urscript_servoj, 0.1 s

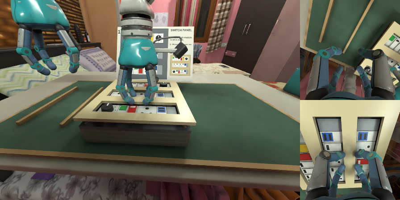R joints 95 5 -78 72 94 -86 -61, 388 104 83, -7 -1 -100, -82 57 5, 34, tips 0 -24 121, 23 0 122, 0 23 122, -26 0 122. L joints 108 81 -103 126 -75 73 54, 372 294 151, -1 1 -100, 99 -11 -1, 55, tips 0 34 123, 34 0 123, 0 -34 123, -34 0 123. Torso joints 394. Camera 165 22 210, 84 21 -50, 24 -97 0
servoj([1.6604, 0.0898, -1.3560, 1.2557, 1.6442, -1.4947, -1.0614]) # right
rq_move(186) # right
set_thumb([0.000, -0.024, 0.121]) # right
set_index([0.023, 0.000, 0.122]) # right
set_middle([0.000, 0.023, 0.122]) # right
set_ring([-0.026, 0.000, 0.122]) # right
servoj([1.8792, 1.4088, -1.7955, 2.1948, -1.3148, 1.2696, 0.9455]) # left
rq_move(143) # left
set_thumb([0.000, 0.034, 0.123]) # left
set_index([0.034, 0.000, 0.123]) # left
set_middle([0.000, -0.034, 0.123]) # left
set_ring([-0.034, 0.000, 0.123]) # left
set_torso([0.394])

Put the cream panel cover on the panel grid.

servoj([1.6583, 0.0894, -1.3538, 1.2517, 1.6487, -1.4963, -1.0670]) # right
rq_move(142) # right
set_thumb([0.000, -0.036, 0.124]) # right
set_index([0.035, 0.000, 0.123]) # right
set_middle([0.000, 0.036, 0.123]) # right
set_ring([-0.035, 0.000, 0.123]) # right
set_index([0.035, 0.000, 0.123]) # left
set_middle([0.000, -0.035, 0.123]) # left
set_ring([-0.035, 0.000, 0.124]) # left
